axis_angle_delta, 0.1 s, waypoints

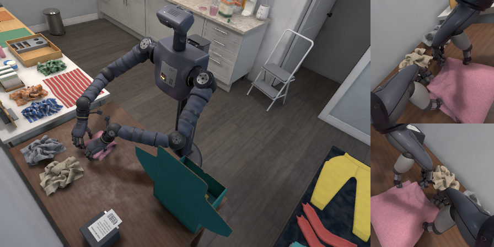R 609 -123 33, -7 12 -99, 86 51 0, 58, tips 15 10 124, 21 83 125, 4 83 126, -12 84 122, -27 86 109. L 603 -24 33, -5 -12 -99, -92 39 0, 57, tips 15 -11 124, 21 -83 125, 4 -83 125, -13 -84 122, -28 -86 109. Base. Camera 877 757 1057, -56 -43 -71, -69 72 11

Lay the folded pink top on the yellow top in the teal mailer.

right position: 0.0 0.0 -0.8; rotation: -0.27 0.94 0.22 0.7; gripper: 5.8; thumb: 0.0 0.0 0.0; index: 0.0 0.0 0.0; middle: 0.0 0.0 0.0; ring: 0.0 0.0 0.0; little: 0.0 0.0 0.0
left position: -0.1 0.0 -0.8; rotation: -0.10 0.77 -0.63 0.8; gripper: 5.8; thumb: 0.0 0.0 0.0; index: 0.0 0.0 0.0; middle: 0.0 0.0 0.0; ring: 0.0 0.0 0.0
base: 0.0 0.0 0.0
